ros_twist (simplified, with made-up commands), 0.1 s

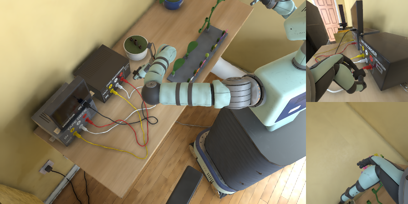R 489 -127 325, 7 99 12, 98 -9 19, 81, tips 13 -10 103, 18 89 104, 3 90 105. L 473 466 76, 51 36 -78, 59 -81 1, 10, tips 16 -22 92, 15 -51 94, 5 -38 53. Base. Camera -211 701 1182, 41 -20 -89, -44 -90 0

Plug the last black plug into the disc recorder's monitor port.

right_twist: {linear: {x: 0.000, y: 0.000, z: 0.000}, angular: {x: 0.00, y: 0.00, z: 0.00}}
right_gripper: {position: 0.081}
right_thumb: {thumb_x: 0.000, thumb_y: 0.000, thumb_z: 0.000}
right_index: {index_x: 0.000, index_y: 0.000, index_z: 0.000}
right_middle: {middle_x: 0.000, middle_y: 0.000, middle_z: 0.000}
left_twist: {linear: {x: 0.041, y: 0.029, z: 0.001}, angular: {x: -0.08, y: 0.04, z: 0.09}}
left_gripper: {position: 0.000}
left_thumb: {thumb_x: 0.000, thumb_y: 0.000, thumb_z: 0.000}
left_index: {index_x: 0.000, index_y: 0.000, index_z: 0.000}
left_middle: {middle_x: 0.000, middle_y: 0.000, middle_z: 0.000}
cmd_vel: {linear: {x: 0.000, y: 0.000}, angular: {z: 0.00}}
